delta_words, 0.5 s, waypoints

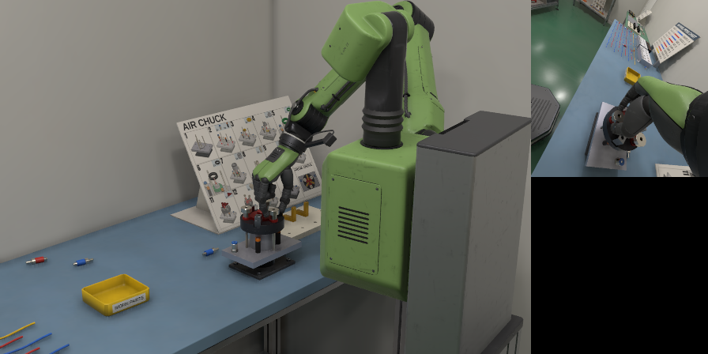R 17 629 1624, 1 100 -1, -84 0 -55, 15, tips 14 27 124, 15 68 126, 7 45 69, -10 42 61. Base. Camera 778, 0 32 95, 100 0 0

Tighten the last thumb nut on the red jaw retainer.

R right 0 tipaway 0 close 12t486509500i515491500m500500499r500500500 B500500500
